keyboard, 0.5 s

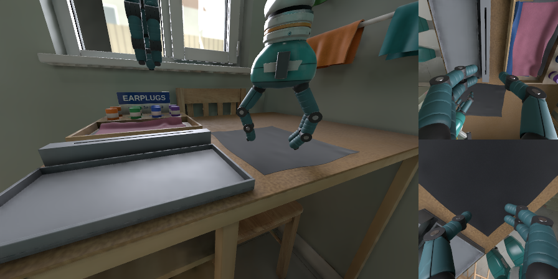R 120 79 253, 6 99 9, 92 -2 -40, 58, tips 0 -39 146, 12 37 147, -12 37 147. L -104 -57 277, 0 100 0, -33 0 95, 38, tips 0 28 145, 12 -27 146, -12 -27 147. Base. Head -19 19. Camera 122, 0 32 95, 100 0 0

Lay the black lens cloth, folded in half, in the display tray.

R> d46 r18 w34 k3 e14 j3 x35 thumb 0 15 -4 index 0 -12 -2 middle 0 -12 -2 L> d13 f12 w1 x1
